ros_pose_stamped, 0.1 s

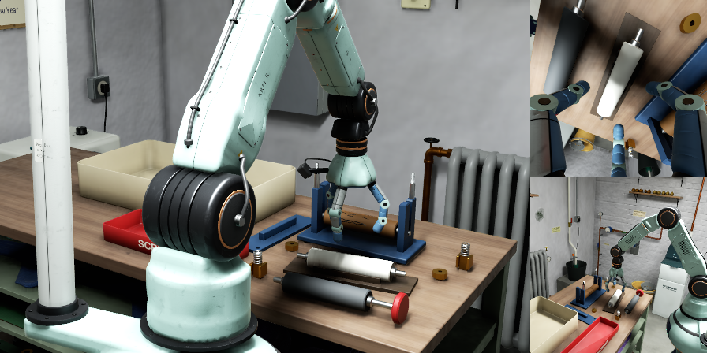R 467 -68 108, -1 -2 -100, 99 -13 -1, 89, tips 0 -54 147, 45 26 147, -45 26 147. Base. Camera -835 -469 638, 87 39 -30, 41 -91 0
pose: {position: {x: 0.4668, y: -0.0685, z: 0.1079}, orientation: {x: 0.750, y: 0.661, z: -0.012, w: 0.006}}
gripper: {position: 0.0893}
thumb: {thumb_x: 0.0000, thumb_y: -0.0542, thumb_z: 0.1466}
index: {index_x: 0.0448, index_y: 0.0260, index_z: 0.1469}
middle: {middle_x: -0.0449, middle_y: 0.0261, middle_z: 0.1466}
base: {forward: 0.0000, left: 0.0000, turn_left: 0.000}

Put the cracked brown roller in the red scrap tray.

pose: {position: {x: 0.5168, y: -0.0624, z: 0.1089}, orientation: {x: 0.750, y: 0.661, z: -0.005, w: 0.003}}
gripper: {position: 0.0889}
thumb: {thumb_x: 0.0000, thumb_y: -0.0528, thumb_z: 0.1466}
index: {index_x: 0.0452, index_y: 0.0261, index_z: 0.1469}
middle: {middle_x: -0.0447, middle_y: 0.0260, middle_z: 0.1462}
base: {forward: -0.0001, left: 0.0001, turn_left: 0.000}
